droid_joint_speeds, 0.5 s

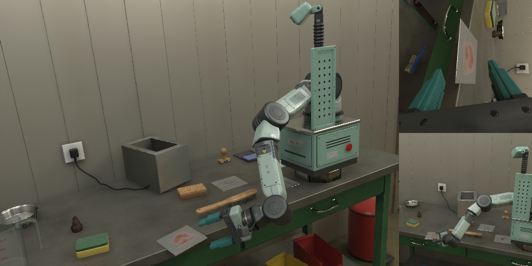R joints -102 96 43 57 -133 83 -137, -174 630 929, 58 73 -36, 25 27 93, 70. Camera -966 1004 1477, 87 -42 -25, -45 -89 -9

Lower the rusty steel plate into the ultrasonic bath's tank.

[-0.01, 0.07, -0.07, -0.26, -0.01, -0.17, -0.11, 0.26]
